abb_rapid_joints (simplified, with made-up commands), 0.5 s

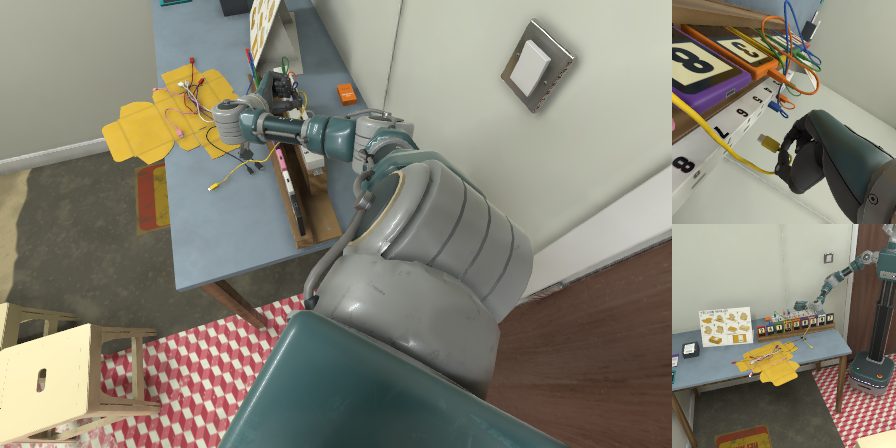R joints 26 49 -32 75 -19 -96 14, 455 -601 1029, -61 -75 -24, 79 -61 -11, 0, tips 18 38 106, 19 52 109, 7 45 63, -10 44 55, -22 42 50. Torso joints 862. Base. Head -63 62. Camera 83 -63 1564, 21 -41 -88, -89 -46 0
MoveAbsJ [25.7,49.4,-32.1,74.7,-19.2,-96.0,14.1], v10, fine, tool0;
g_MoveTo 0.0;
Set_thumb [17.7,38.2,106.3];
Set_index [19.0,51.9,108.6];
Set_middle [6.7,45.3,62.8];
Set_ring [-10.0,43.6,55.4];
Set_little [-22.3,41.7,50.3];
Set_torso [861.9];
Set_base [0.0,0.0,0.0];
Set_head [-62.9,62.0];

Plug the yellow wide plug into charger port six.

MoveAbsJ [25.2,48.1,-32.7,72.2,-20.2,-94.2,15.6], v40, fine, tool0;
g_MoveTo 0.5;
Set_thumb [18.1,47.2,101.2];
Set_index [21.0,42.9,102.5];
Set_middle [6.7,45.4,62.6];
Set_ring [-10.1,43.8,55.2];
Set_little [-21.9,41.7,50.7];
Set_base [0.2,0.0,0.0];
